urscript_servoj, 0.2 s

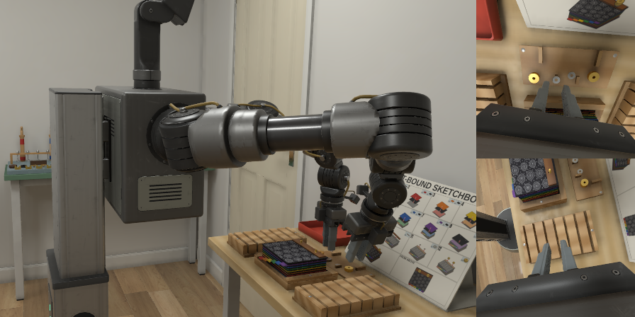R joints 105 51 -120 111 -48 14 63, 489 -257 128, 1 42 -91, 100 -1 0, 20. L joints 91 -10 -116 52 -69 17 144, 601 6 52, 0 0 -100, -19 -98 0, 26. Torso joints 737. Base. Camera -238 -1144 544, 41 89 -17, 91 -41 3
servoj([1.8315, 0.8851, -2.0891, 1.9420, -0.8317, 0.2530, 1.0930]) # right
rq_move(209) # right
servoj([1.5834, -0.1687, -2.0332, 0.9007, -1.2021, 0.2932, 2.5046]) # left
rq_move(195) # left
set_torso([0.737])
set_base([0.000, 0.000, 0.0000])

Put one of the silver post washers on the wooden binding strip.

servoj([1.5827, -0.1697, -2.0343, 0.8983, -1.2012, 0.2936, 2.5028]) # left
set_base([0.000, 0.000, 0.0002])
